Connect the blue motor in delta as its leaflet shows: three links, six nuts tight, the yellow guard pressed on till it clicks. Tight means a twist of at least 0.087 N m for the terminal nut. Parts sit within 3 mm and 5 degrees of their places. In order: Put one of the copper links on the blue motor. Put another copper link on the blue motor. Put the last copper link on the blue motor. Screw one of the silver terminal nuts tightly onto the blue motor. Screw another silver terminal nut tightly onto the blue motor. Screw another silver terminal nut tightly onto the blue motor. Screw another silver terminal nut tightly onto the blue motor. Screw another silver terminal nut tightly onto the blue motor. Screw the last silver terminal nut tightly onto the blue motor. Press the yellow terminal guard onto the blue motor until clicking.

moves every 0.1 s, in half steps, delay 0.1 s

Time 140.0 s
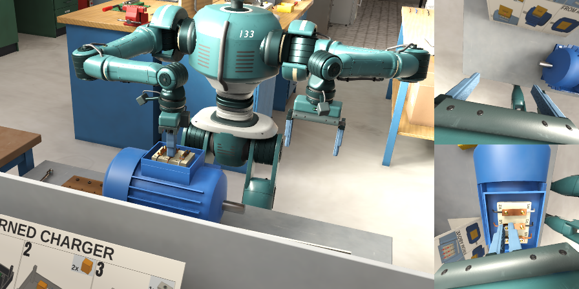C526 R480656543500600501521499598009e418608584 L570639524500600500405500531110e635591562

R500500500500616500500
R500500500500616500500
R500500500500616500500
R500500500500616500500
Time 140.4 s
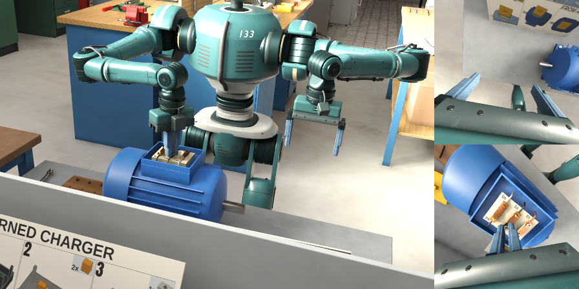C526 R480656543500600501588500547009e419610584 L570639524500600500405500531110e635591562

R500500500500616500500
R500500500500616500500
R500500500500616500500
R500500500500618500500
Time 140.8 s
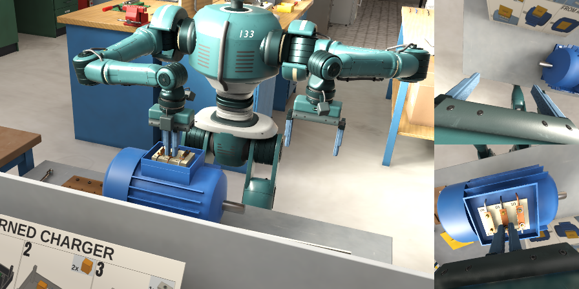C526 R480656543500600500588500453009e419613585 L570639524500600500405500531110e635591562

R500500500500618500500
R500502500500616500500
R500502500500608500500e502504500
R500502500500568500500
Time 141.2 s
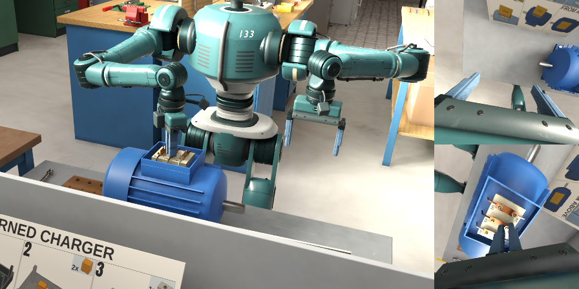C526 R480656543500600500531500405009e419614585 L570639524500600500405500531110e635591562

R500502500500526500510
R500500500500504500507
hold
R500500500
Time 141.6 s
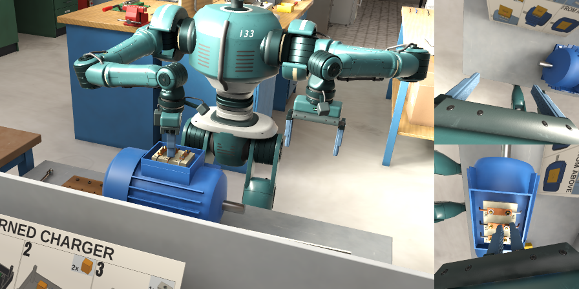C526 R480656543500600500501500400016e419614585 L570639524500600500405500531110e635591562

R500500500500492500500
R500500500500452500500
R500498500500408500500
R500498500500388500500
